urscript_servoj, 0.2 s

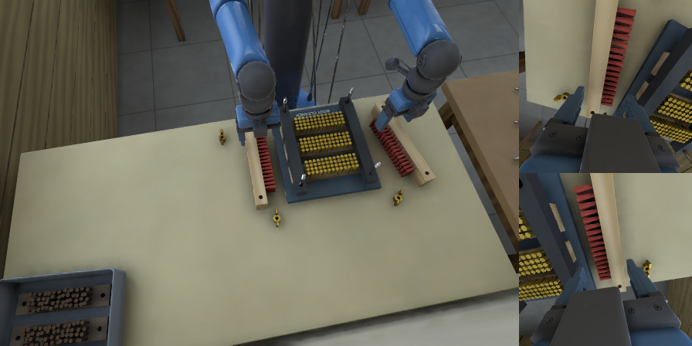R joints -6 -10 106 0 -97 7, 371 -182 84, -1 1 -100, 0 -100 -1, 76. L joints -5 -8 105 0 -96 17, 382 186 84, 0 0 -100, 19 -98 0, 76. Torso joints 809. Base. Camera 767 -234 789, -38 5 -92, 16 99 -1
servoj([-0.1115, -0.1742, 1.8556, 0.0063, -1.6856, 0.1169]) # right
rq_move(50) # right
servoj([-0.0929, -0.1466, 1.8286, 0.0051, -1.6842, 0.2886]) # left
rq_move(50) # left
set_torso([0.809])
set_base([0.000, 0.000, 0.0000])

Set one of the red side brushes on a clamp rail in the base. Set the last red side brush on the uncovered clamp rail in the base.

servoj([-0.0921, -0.1653, 1.8210, 0.0012, -1.6540, 0.0964]) # right
servoj([-0.0689, -0.1329, 1.7904, -0.0018, -1.6513, 0.2734]) # left
set_base([0.000, 0.000, 0.0001])
